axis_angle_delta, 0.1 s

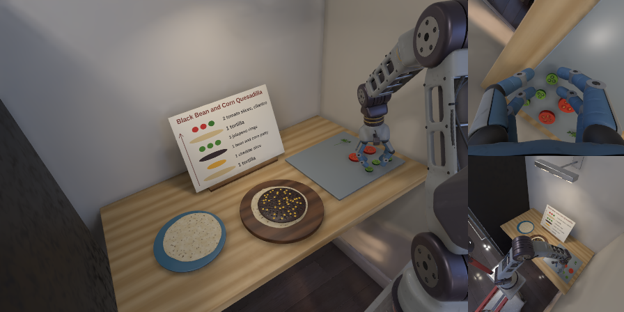R 650 -323 66, -14 -4 -99, 77 62 -13, 35, tips 18 -26 146, 18 26 146, -18 26 147, -18 -26 147. Camera 261 474 698, 71 -42 -57, -58 -80 -14

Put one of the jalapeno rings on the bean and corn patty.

position: 0.0 0.0 0.0; rotation: -0.37 0.69 -0.62 0.4; gripper: 3.5; thumb: 0.0 0.0 0.0; index: 0.0 0.0 0.0; middle: 0.0 0.0 0.0; ring: 0.0 -0.1 0.0
